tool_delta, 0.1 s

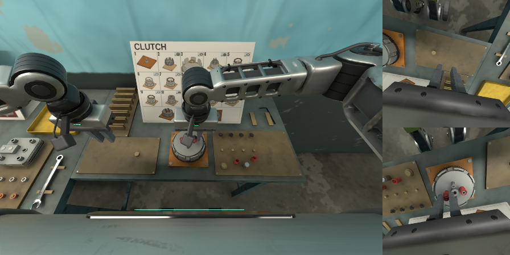R 12 403 222, 0 100 0, -100 0 0, 15. L -250 360 195, 0 100 0, -100 0 1, 22. Base. Head 0 57. Camera 493, 0 84 54, 100 0 0

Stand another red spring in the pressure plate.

R500500505500500500485 B500500500 E500499
